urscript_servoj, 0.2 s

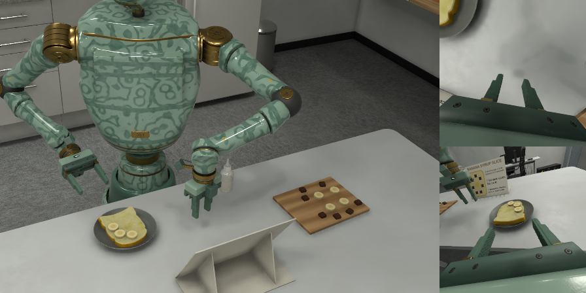R joints -25 43 -27 130 140 13 51, 328 -142 84, 78 55 -31, 58 -81 1, 80. L joints 82 44 -102 108 96 -85 135, 432 189 65, 0 -2 -100, -67 74 -2, 41. Torso joints 312. Base. Camera 1758 69 1176, -83 10 -55, 9 99 6
servoj([-0.4355, 0.7587, -0.4712, 2.2622, 2.4471, 0.2321, 0.8871]) # right
rq_move(70) # right
servoj([1.4376, 0.7599, -1.7776, 1.8865, 1.6762, -1.4805, 2.3647]) # left
rq_move(160) # left
set_torso([0.312])
set_base([0.000, 0.000, 0.0000])

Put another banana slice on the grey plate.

servoj([-0.4354, 0.7583, -0.4716, 2.2626, 2.4464, 0.2341, 0.8861]) # right
servoj([1.4203, 0.9534, -1.7774, 1.9678, 1.6524, -1.4521, 2.2452]) # left
set_base([0.000, 0.000, 0.0002])
